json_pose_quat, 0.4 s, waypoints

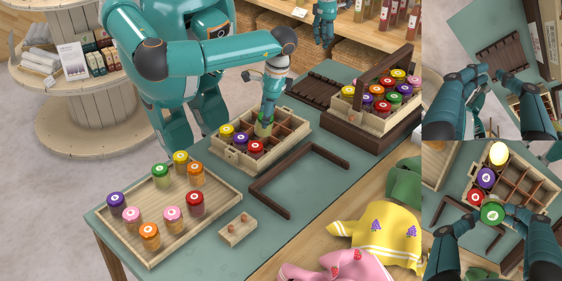R 455 -91 943, -15 -7 -99, -60 80 3, 38, tips 0 -28 145, 12 28 146, -12 27 146. L 341 296 962, -1 0 -100, 87 -50 -1, 12, tips 0 15 146, 12 -14 147, -12 -14 146. Base. Camera 1131 -807 1711, -60 46 -65, 66 74 -8
{"right": {"position": [0.455, -0.091, 0.943], "rotation": [0.086, 0.319, -0.944, 0.011], "gripper": 0.038, "thumb": [0.000, -0.028, 0.145], "index": [0.012, 0.028, 0.146], "middle": [-0.012, 0.027, 0.146]}, "left": {"position": [0.341, 0.296, 0.962], "rotation": [0.003, -0.866, -0.500, 0.004], "gripper": 0.012, "thumb": [0.000, 0.015, 0.146], "index": [0.012, -0.014, 0.147], "middle": [-0.012, -0.014, 0.146]}, "base": [0.000, 0.000, 0.000]}

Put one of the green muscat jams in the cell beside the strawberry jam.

{"right": {"position": [0.455, -0.074, 0.938], "rotation": [0.089, 0.376, -0.922, 0.012], "gripper": 0.023, "thumb": [0.000, 0.000, 0.134], "index": [0.012, 0.006, 0.139], "middle": [-0.012, 0.005, 0.139]}, "left": {"position": [0.340, 0.296, 0.961], "gripper": 0.011, "index": [0.012, -0.013, 0.147], "middle": [-0.012, -0.013, 0.146]}}
